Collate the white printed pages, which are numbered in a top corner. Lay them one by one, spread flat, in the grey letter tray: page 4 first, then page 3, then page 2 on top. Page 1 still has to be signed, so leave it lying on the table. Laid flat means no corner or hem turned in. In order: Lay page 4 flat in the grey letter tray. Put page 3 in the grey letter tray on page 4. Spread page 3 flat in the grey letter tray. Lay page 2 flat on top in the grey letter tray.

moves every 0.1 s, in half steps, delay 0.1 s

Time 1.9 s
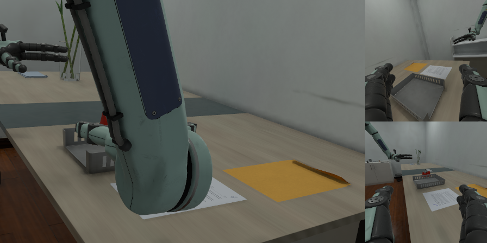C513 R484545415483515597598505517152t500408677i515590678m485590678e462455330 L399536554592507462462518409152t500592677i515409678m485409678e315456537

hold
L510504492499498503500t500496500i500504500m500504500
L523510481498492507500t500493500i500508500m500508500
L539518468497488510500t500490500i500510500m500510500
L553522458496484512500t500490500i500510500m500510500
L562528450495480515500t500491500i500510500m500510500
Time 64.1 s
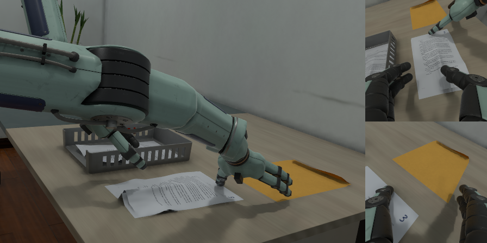C513 R556599501541564565590483460152t500410677i515590678m485590678e476522391 L477583492560572535538512408070t500547676i515454678m485455678e395461502

R504488500 L519544510
R503482501t500499500 L518544508
R500482500t500497499 L513536506
R498488501t500496499 L506528504
R501492502 L500520500
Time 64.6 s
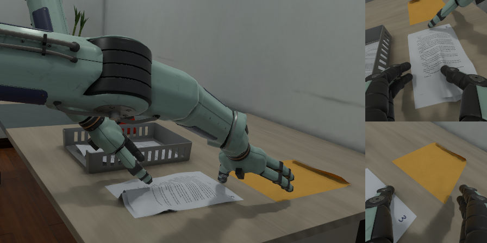C513 R556596501542564564590482460152t500409677i515590678m485590678e477518391 L481593495560572535538512408070t500547676i515454678m485455678e400470503

Rt500499499 L493516498
L490510497
L490506495
L489502494
L489502494
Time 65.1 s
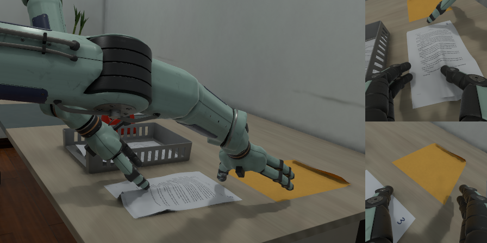C513 R556595501542564564590482460152t500408676i515590678m485590678e477518391 L479596494560572535538512408070t500547676i515454678m485455678e401472504

L489500494
L487502494
L487500494
L489502494
L489502494
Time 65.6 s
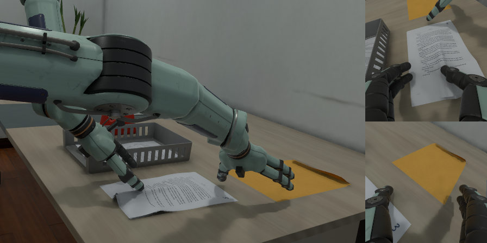C513 R556595501542564564590482460152t500408676i515590678m485590678e477518391 L475596492560572534538512408070t500547676i515454678m485455678e400471504

L489502494
hold
hold
hold
hold
L506500504
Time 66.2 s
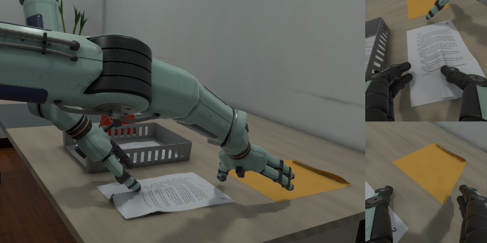C513 R556595501542564564590482460152t500408676i515590678m485590678e477518391 L474596491560572534538512408070t500547676i515454678m485455678e401471504

L511500506e498506507
L514500509
L514500509
L516498509
L516500507
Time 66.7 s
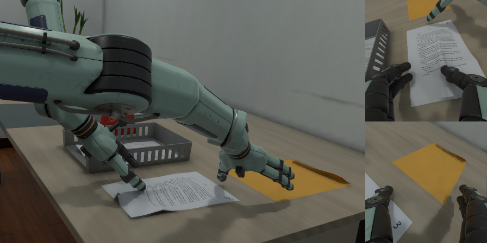C513 R556595501542564564590481460152t500408676i515590678m485590678e477518391 L477596493560572535538512408070t500547676i515454678m485455678e400472505

L516500507
L514498508
L508496505
L503494501
L500494500
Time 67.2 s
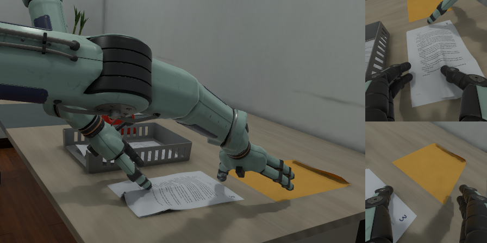C513 R556595501542564564590482460152t500408676i515590678m485590678e477518391 L480596495560572534538512408070t500547676i515454678m485455678e401473504

L497496499
L495496498
L492498495
L489500494
L489500494
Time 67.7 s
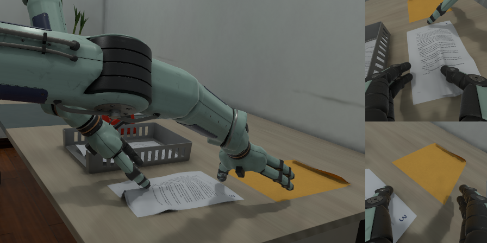C513 R556595501542564564590482460152t500408676i515590678m485590678e477518391 L479595494560572534538512408070t500547676i515454678m485455678e400472504

L489498494
L489500494
L489500494
L490500495
L494500496
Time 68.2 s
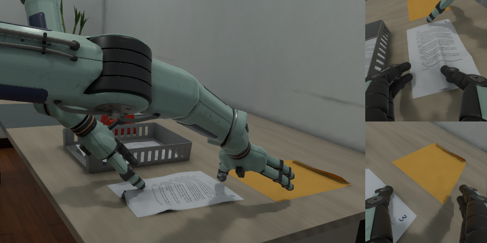C513 R556595501542564564590482460152t500408676i515590678m485590678e477518391 L476595492560572534538512408070t500547676i515454678m485455678e400471504

hold
hold
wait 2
L500502500
L495502498
L492502497
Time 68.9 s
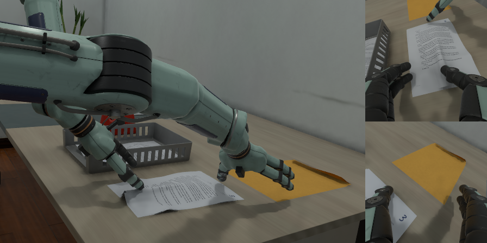C513 R556595501542564564590482460152t500408676i515590678m485590678e477518391 L476595492560572534538512408070t500547676i515454678m485455678e400471504

L490500495
L489500494
L489498494
L489498494
L490500495
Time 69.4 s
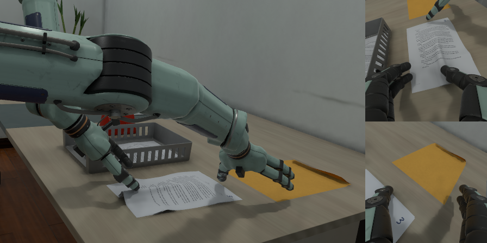C513 R556595501542564564590482460152t500408676i515590678m485590678e477518391 L472595490560572534538512408070t500547676i515454678m485455678e400470504

L492500495
hold
L497500499
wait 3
L499502498
L494502496
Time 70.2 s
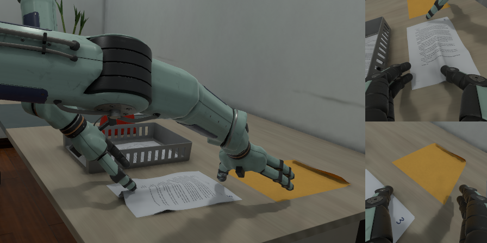C513 R556595501542564564590482460152t500408676i515590678m485590678e477518391 L471595490560572535538512408070t500547676i515454678m485455678e400470504

L492500495
L489498494
L489500494
L489500494
L489500494
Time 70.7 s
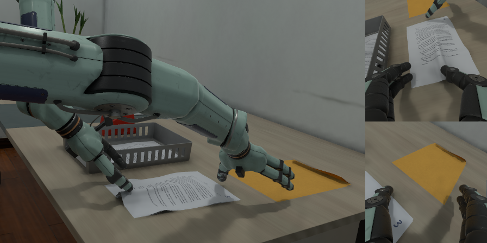C513 R556595501542564564590482460152t500408676i515590678m485590678e477518391 L469595488560572535538512408070t500547676i515454678m485455678e400470504

L486500492
L489500494
L494500496
L497500499
hold
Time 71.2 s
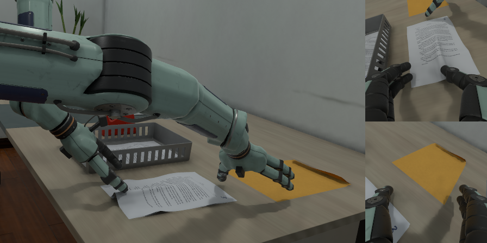C513 R556595501542564564590482460152t500408676i515590678m485590678e477518391 L466595487560572535538512408070t500547676i515454678m485455678e400470503

hold
L500504500
L501508502
L506506504
L514502508
L517498511e498506507
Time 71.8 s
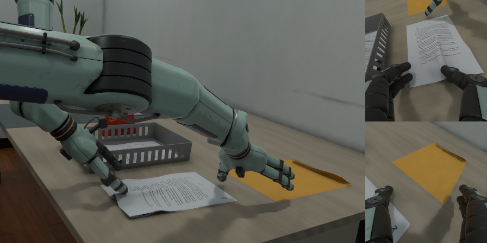C513 R556595501542564564590482460152t500408676i515590678m485590678e477518391 L467597487560572534538512408070t500547676i515454678m485455678e401471503

L517498511
R498500501 L517500511
L516500509
hold
hold
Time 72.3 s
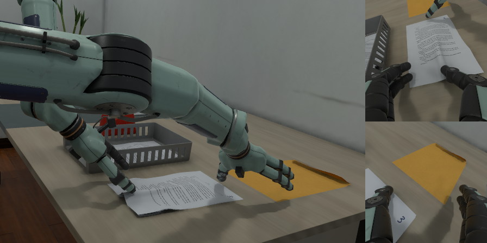C513 R556595501542564564590482460152t500408676i515590678m485590678e477518391 L471597490560572535538512408070t500547676i515454678m485455678e400472504

L500500500
hold
hold
R504502505
R508508510
R506514510
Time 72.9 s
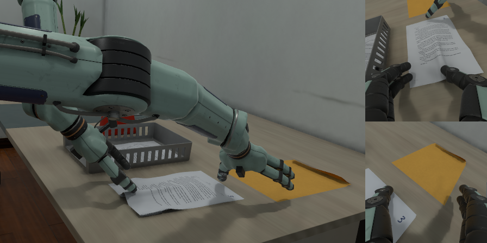C513 R557596502542564564590482460152t500408676i515590678m485590678e476521392 L471597490560572535538512408070t500547676i515454678m485455678e400472505

R505516509
R502512506
R501510502
R500508500
R500508500
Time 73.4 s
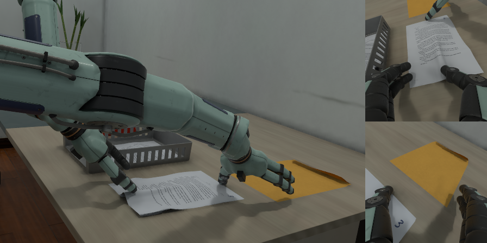C513 R558599503542564565590482460152t500408676i515590678m485590678e474525394 L471597490560572534538512408070t500547676i515454678m485455678e400472505

L500498500
R500506500 L500496500
L497498497
L492500495
L489500494
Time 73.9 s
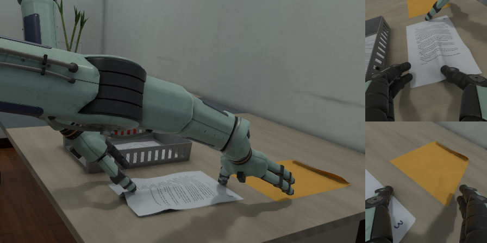C513 R558599503541564565590483460152t500408676i515590678m485590678e474526394 L471596490560572534538512408070t500547676i515454678m485455678e400471504

L489498494
L489500494
L489500494
L489500494
L490500495
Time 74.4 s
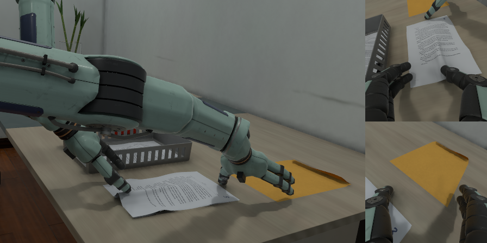C513 R558599503541564565590483460152t500408676i515590678m485590678e474526394 L468596488560572534538512408070t500547676i515454678m485455678e400471504

Rt500500501
hold
L500500500
hold
Rt500499499 L500498500
R500496500 L500486500
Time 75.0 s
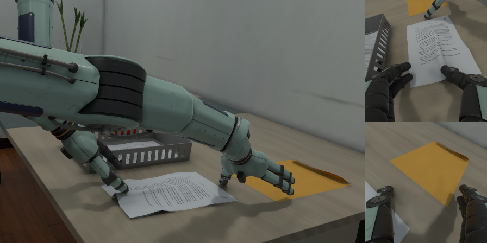C513 R558599503541564565590483460152t500409678i515590678m485590678e474526394 L467596487560572535538512408070t500547676i515454678m485455678e400471504

R498486501 L502476499499500503500
R498480501 L508478499495498508500
R495480498 L515488499491496514500
R490486497 L523498498485494523500
R483492496 L525502497482494526500
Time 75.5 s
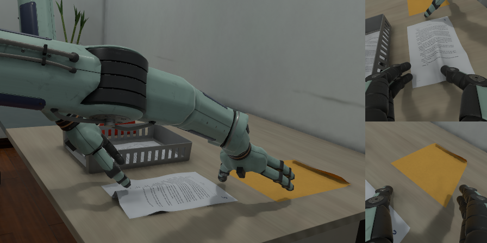C513 R557596503542564565590482460152t500408677i515590678m485590678e476521393 L468592487555577533539511409070t500547676i515454678m485455678e398465502

R483496494 L524500495482494524500
R484498493 L522500496483494522500
R489500494 L525500497485494521500e507506495
L524502495485494521500e505524513
R497502499 L522504496485496523500e504538528
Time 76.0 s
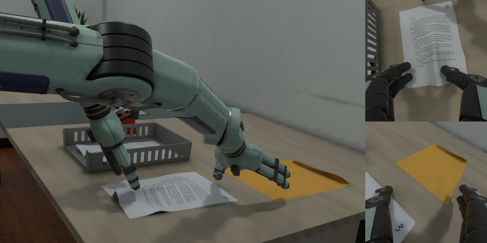C513 R553594502542564565590481460152t500408677i515590678m485590678e477514391 L474593486536591523543506410070t500547676i515454678m485455678e399462498

L523504498483496524500e507554536
L526504496482494526500e511570539
L526506496482492526500e517576528
L524504495482494524500e521564509
L519504495484494519500e522550496
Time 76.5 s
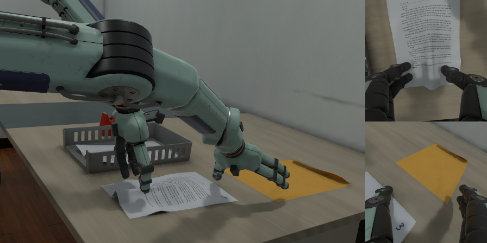C513 R553595502542564564590481460152t500408677i515590678m485590678e477514391 L481594484514599510547502412070t500547676i515454678m485455678e402477505

L514506497489496515500e519542493
L510512498494498511500
L506520500496498506500
L502524499
L500526500
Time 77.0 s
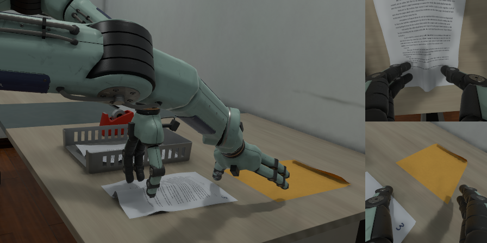C513 R553595502542564564590482460152t500408677i515590678m485590678e477514391 L484597483500600500550500413070t500547676i515454678m485455678e407488504

L500524500500500500500
L500522500
L501514502
L506508504
L511508506m500499500
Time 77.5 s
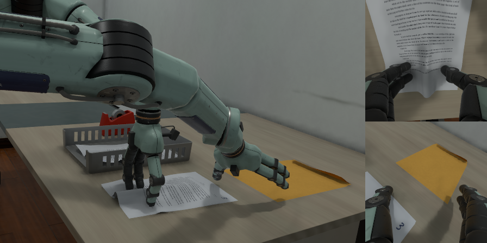C513 R553595502542564564590481460152t500408677i515590678m485590678e477514391 L484602483500600500550500413070t500547676i515455678m485455678e408492503

L514508508
L514506509
L514506509
R500504500 L512506508m500499501
R500510500 L508506505
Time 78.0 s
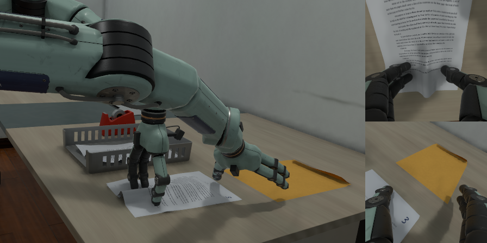C513 R553595502542564564590481460152t500408677i515590678m485590678e477514391 L487602485500600500550500413070t500547676i515454678m485455678e409494502

R500514500 L506508504
R500516500 Li500500501
R500514500
R500510500 Lt500501501
R502508499
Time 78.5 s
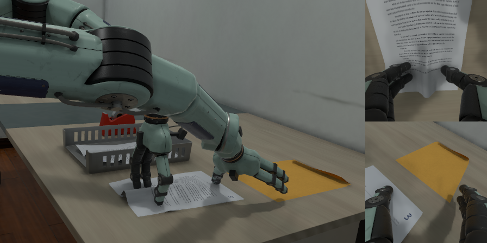C513 R553598501542564564590482460152t500407677i515590678m485590678e477517391 L489602486500600500550501413070t500547676i515454678m485455678e410495501

hold
R501504502 Lm500499500
Rt500501500
Li500501500
hold
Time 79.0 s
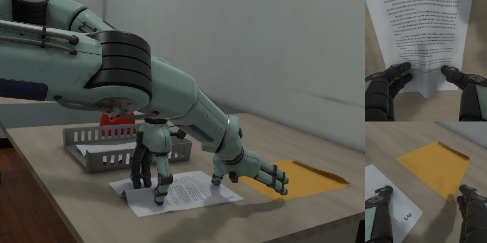C513 R553599501542564565590482460152t500407676i515590678m485590678e477518391 L489602486500600500550500413070t500547677i515454678m485455678e410495501

Lt500500499
hold
Rt500501501
Lm500498501
hold
R500502500
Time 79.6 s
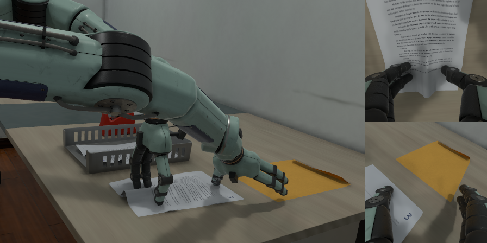C513 R553599501541564565590482460152t500408677i515590678m485590678e477518391 L489602486500600500550501413070t500547676i515454678m485455678e410495501

R499502498
R497502499
R495502498 Lt500500501
R492502497
R489502494t500499499
